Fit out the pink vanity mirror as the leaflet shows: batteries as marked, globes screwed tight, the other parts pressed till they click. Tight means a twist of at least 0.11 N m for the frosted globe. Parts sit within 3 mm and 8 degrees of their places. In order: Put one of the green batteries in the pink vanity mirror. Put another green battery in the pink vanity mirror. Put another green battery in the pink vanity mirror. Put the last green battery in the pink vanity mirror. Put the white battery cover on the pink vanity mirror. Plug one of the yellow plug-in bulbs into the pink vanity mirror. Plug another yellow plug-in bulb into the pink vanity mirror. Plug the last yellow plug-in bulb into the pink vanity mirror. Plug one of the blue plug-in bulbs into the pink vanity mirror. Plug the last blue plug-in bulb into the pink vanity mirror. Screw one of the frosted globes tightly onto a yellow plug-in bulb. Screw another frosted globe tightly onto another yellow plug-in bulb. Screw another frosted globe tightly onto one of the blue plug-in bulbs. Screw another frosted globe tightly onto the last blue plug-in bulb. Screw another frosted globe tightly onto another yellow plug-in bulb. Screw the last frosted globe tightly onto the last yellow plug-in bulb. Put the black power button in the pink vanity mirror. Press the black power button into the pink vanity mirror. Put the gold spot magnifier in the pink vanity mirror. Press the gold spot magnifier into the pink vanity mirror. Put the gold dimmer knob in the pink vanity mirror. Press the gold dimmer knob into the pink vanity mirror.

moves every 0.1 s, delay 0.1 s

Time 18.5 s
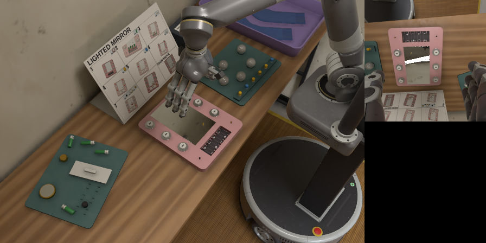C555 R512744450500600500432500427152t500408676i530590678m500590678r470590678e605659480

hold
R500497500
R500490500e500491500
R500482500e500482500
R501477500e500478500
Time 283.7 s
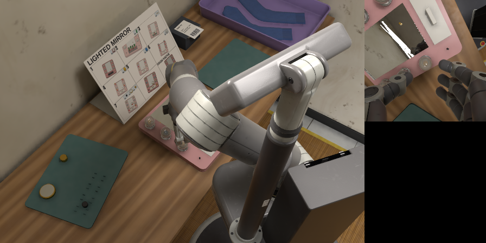C555 R502784440500600500530500405047t500464676i530533678m500535678r470534678e515659359

B496500547
B496500558
R500500499 B495500565
B494500570
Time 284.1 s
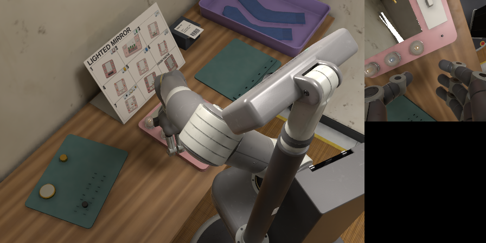C555 R492784425500600500545500411047t500464676i530533678m500535678r470534678e518659346

B494500572
B494500572
B494500568
R500500500 B495500561
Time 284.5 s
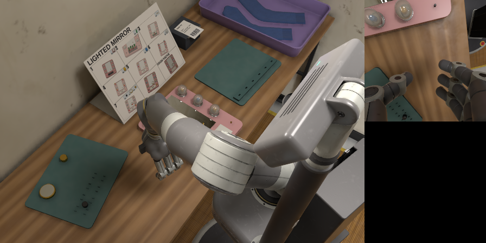C555 R483784405500600500561500421047t500464676i530533678m500535678r470534678e523659334

B496500552
B496500540
B497500527
R500499501 B499500513
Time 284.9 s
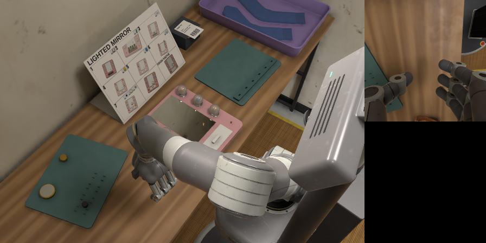C555 R478784387500600500573500432047t500464676i530533678m500535678r470534678e530659324

R500500502
hold
hold
hold
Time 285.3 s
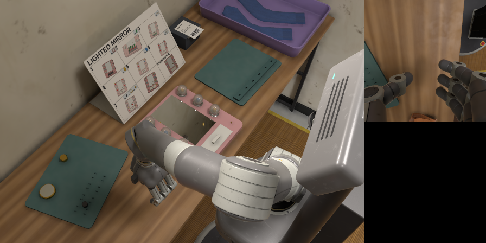C555 R478784385500600500575500434047t500464676i530533678m500535678r470534678e530659323

hold
Rt500499501i500502501m500500501r500502501
Rt500488504i500518504m500510503r500518504
Rt500469506i500546502m500530505r500546502
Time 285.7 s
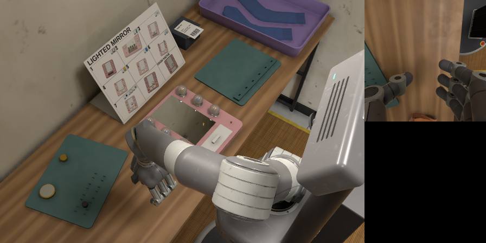C555 R478784385500600500575500434048t500463676i530535678m500535679r470535678e530659323

Rt500456503i500566492m500544502r500566492
Rt500455497i500562483m500543497r500562483
Rt500470495i500548478m500529494r500547478
Rt500484496i500524486m500515496
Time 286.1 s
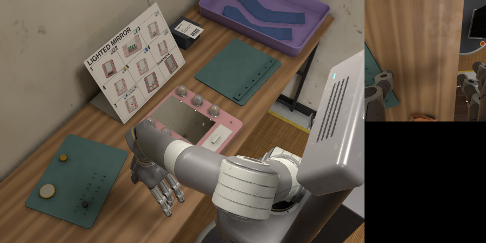C555 R478784385500600500575500434138t500420680i530604671m500581681r470604671e530659323

Rt500490496i500515489r500514489
Rt500495498
R498500500t500503499m500494500
R493500500500498500500t500511500m500488500
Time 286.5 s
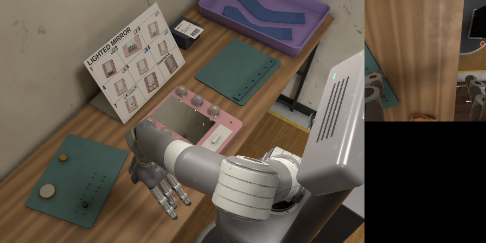C555 R478784385500600500575500434152t500408676i530624658m500591678r470622660e530659323

R485500499500496500500t500511500m500489500
R473500499500493500500t500510499m500490499
R463500499500490500500t500508499m500489499
R453500500500488500500t500507499m500489499
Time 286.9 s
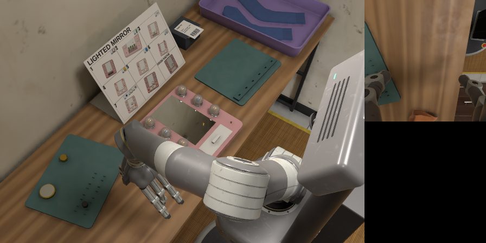C555 R469784385500600500580500440131t500421676i530625657m500576678r470621660e526661324

R447500499500487501500t500506500m500488500
R445500500500487501500t500506500m500487501
R445499500500487501500t500507500m500487501
R445499500499486501500t500508500m500488500
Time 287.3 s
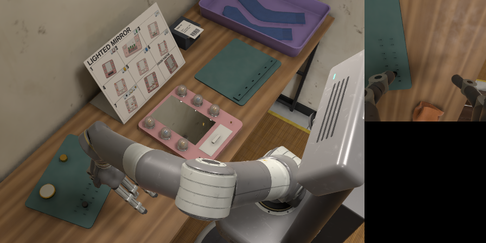C555 R446784384501600501590499457109t500428676i530625657m500561678r470621660e513668327

R447500499499486501500t500509500m500489500
R454500500500488501500t500509500m500489500
R463505499500491502500t500509500m500488500
R474521499500494502500t500510500m500488500
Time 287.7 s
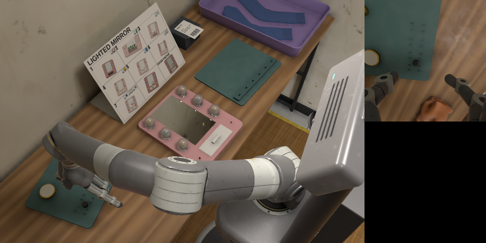C555 R422785384501600500597499477083t500439676i530625657m500545678r470621660e498679334

R484531500500496501500t500510500m500488500
R493521500t500510500m500488500
Rt500510500m500487500
Rt500511500m500494500
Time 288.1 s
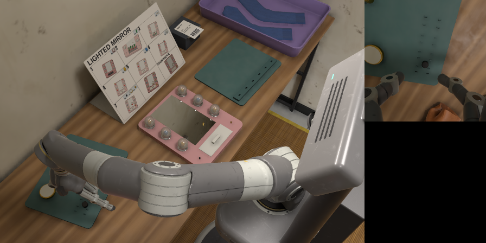C555 R418794384501600500598499480061t500448676i530625657m500533678r470621660e494685335

R501500500500500501500t500512500m500495500
Rt500512500
Rt500513500
R500499500t500513500
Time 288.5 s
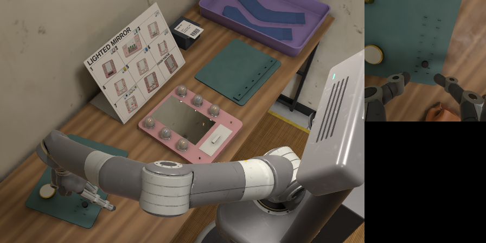C555 R418794384500600500598500480042t500461676i530625657m500527678r470621660e494685335

Rt500503499i500499501m500495499r500503497
Rt500502500i500499500m500499500
R500505500t500502499m500498499
R500513500t500506499i500499501m500495499r500502498
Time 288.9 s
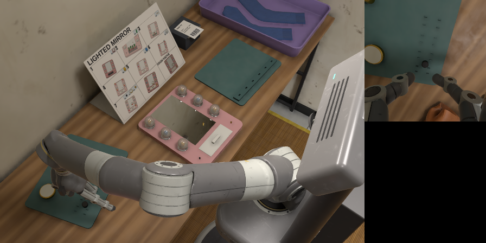C555 R418794384500600500598500480033t500468676i530623659m500524678r470620661e494684335

R500524501t500504500i500504497m500502500r500504496
R501534501500500501500t500502500i500504496m500498500r500504496
R501533500i500504496m500504501r500503497
R501522500i500503497m500500501r500505495
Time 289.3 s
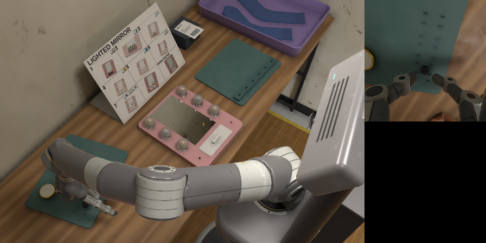C555 R418806384500600500598500480028t500472676i530621660m500523678r470619662e491689335

R501512500t500505500m500496500
R500508501m500495500
Rm500494500
R500501500t500505500m500495500
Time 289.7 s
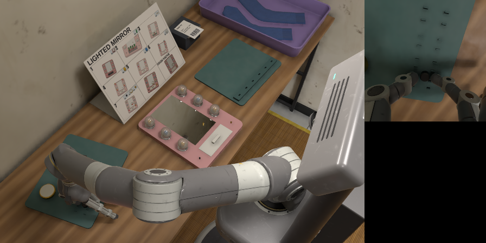C555 R418812384500600500598500480020t500476676i530621660m500519678r470619662e489693335

Rt500504500m500495500
Rt500505500m500494500
Rt500501499i500503497m500495498r500505495
Rt500504498i500499501m500492496r500502499
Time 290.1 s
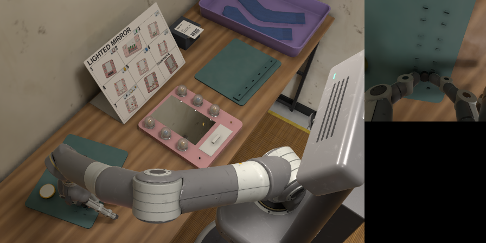C555 R418812384499600500598501480016t500478676i530621660m500517679r470619662e489693335

Ri500495504r500498502
Rt500507498i500494505m500492497r500495503
Ri500494505r500494505
Ri500494504r500494505
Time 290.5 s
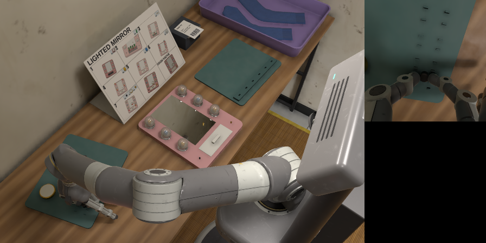C555 R418812384499600500598501480015t500478676i530616664m500516678r470615665e489693335

R500499500t500506499i500496503r500492505
R500496500i500497502r500497502
R500492500i500496503
R501488500i500498501
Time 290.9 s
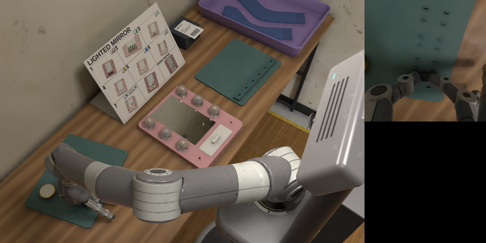C555 R418810384499600500598501480014t500478676i530611668m500516678r470606672e489693335

R504482502
R510472505
R520465509t500506498i500498501
R531463513i500496502m500492498
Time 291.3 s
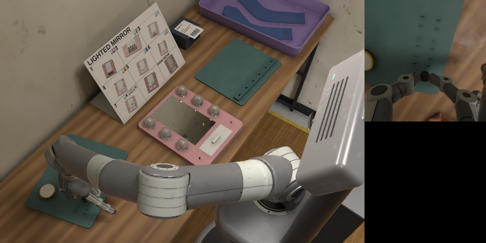C555 R421800385499600500598501480014t500478676i530609669m500516678r470607671e493687335

R542469517
R551479522i500496502
R556488525i500495502
R558496525
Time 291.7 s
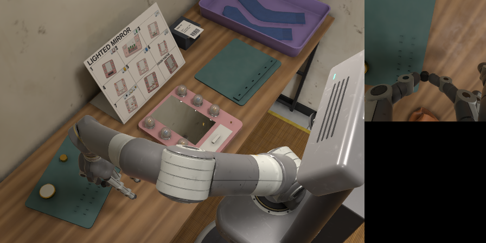C555 R441789394498600500598502480014t500478676i530604672m500516678r470607671e504671337

R558500525
R558500525
R558500525
R558500525
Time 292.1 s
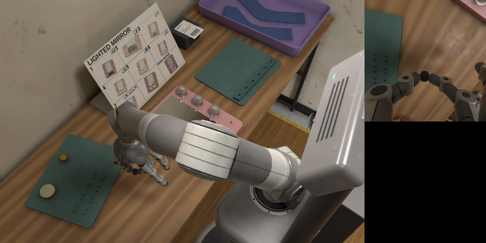C555 R466788405498600500598502480014t500478676i530600673m500516678r470607671e514660343

R558500525
R558500525
R558500525
R557500526
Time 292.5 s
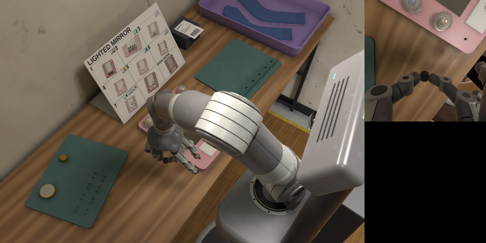C555 R491788415498600500598501480014t500478676i530600673m500516678r470607671e524651352

R553500524
R547500520
R536506516
R524517512
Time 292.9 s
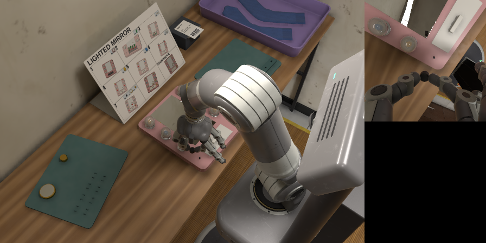C555 R515789425498600500598502480014t500478676i530600673m500516678r470607671e533645364

R513518507
R506509503
hold
hold
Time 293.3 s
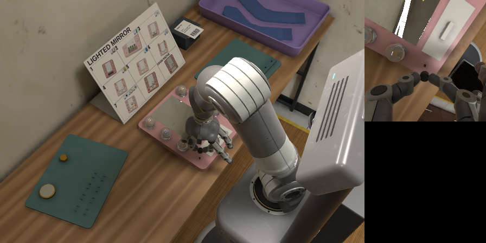C555 R519794427499600500598501480014t500478676i530600673m500516678r470607671e530646368

hold
hold
R500500500
R500501500
Re492498504
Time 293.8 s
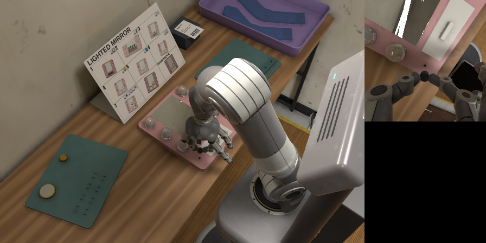C555 R518794427499600500598501480014t500478676i530600673m500516678r470607671e529646368

Re487494507
Re485492510
R500501500e486492512
R500500500e486491514
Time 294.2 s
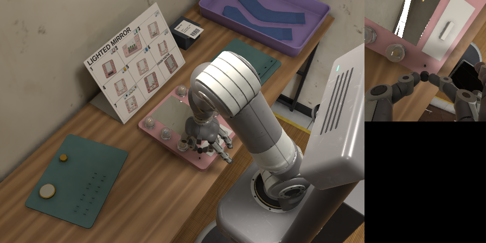C555 R518794427500600500598500480014t500478676i530600673m500516678r470607671e525644370

Re486490515
Re487490515
Re489492514
Re491493512
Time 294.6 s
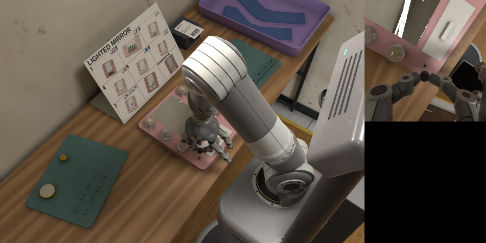C555 R518794427500600500598500480014t500478676i530600673m500516678r470607671e518640377

Re494494509
R500498500
hold
R501499500
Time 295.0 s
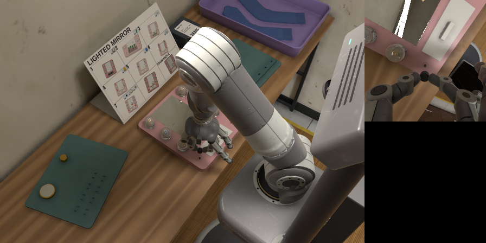C555 R518794427500600500598500480014t500478676i530600673m500516678r470607671e515638380

hold
hold
hold
R500506500500500502500
R500512500500500504500
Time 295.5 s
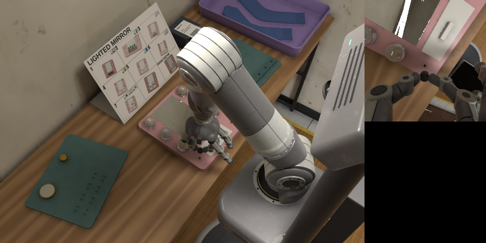C555 R519794427499600500598501480014t500478676i530600673m500516678r470607671e516638380

R501518501501500505500
R502522501501500505500
R502519500
R501512500
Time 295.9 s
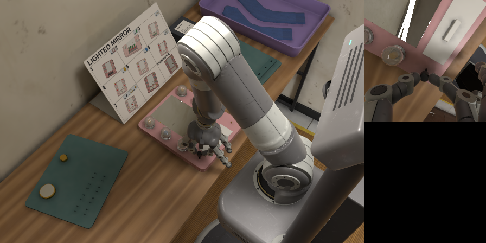C555 R519802428493600501598507480014t500478676i530600673m500516678r470607671e516640392

R500508499
R501506499500500501500
R501504500
R500503500
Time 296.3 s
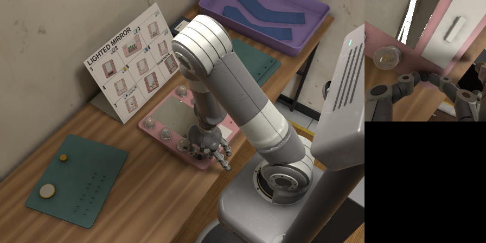C555 R519806428492600501598508480014t500478676i530600673m500516678r470607671e512644397

R500502500
R500501500i500499501m500494498
Rt500503499i500500501m500497499r500502499
Rt500499500i500500499m500501500r500501500
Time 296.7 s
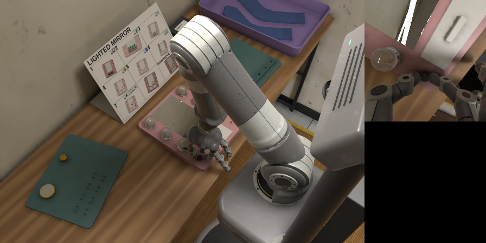C555 R519807428492600501598508480014t500478676i530600673m500516678r470607671e512645397

Rt500498500i500500499m500502500
Rt500497500m500503500
Rt500496500i500501500m500504500
Rt500493500i500508496m500508500r500507495
